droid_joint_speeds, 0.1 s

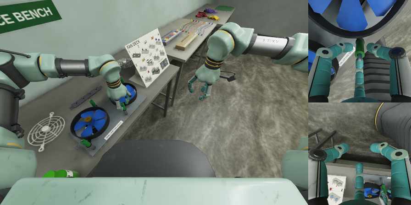R joints 106 46 -100 111 -113 107 83, 461 -224 208, 0 0 -100, -59 81 0, 50, tips 0 -33 147, 29 17 147, -29 16 147. L joints 98 40 -106 113 -117 94 -11, 454 182 115, -1 1 -100, 57 -82 -2, 32, tips 0 25 146, 21 -12 146, -20 -12 146. Torso joints 473. Base. Head 0 52. Camera 102 0 582, 62 0 -79, 0 -100 0

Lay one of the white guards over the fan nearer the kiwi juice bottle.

[0.00, 0.00, 0.00, 0.00, 0.00, 0.00, 0.00, 0.65, 0.000, 0.000, 0.000, 0.000, 0.000, 0.000, 0.000, 0.000, 0.000, 0.12, 0.02, 0.04, 0.03, 0.08, 0.09, -0.05, 0.75, 0.000, 0.003, 0.010, 0.000, 0.000, 0.000, -0.007, 0.007, 0.010, 0.000, 0.000, 0.000, 0.00, 0.00, 0.00]
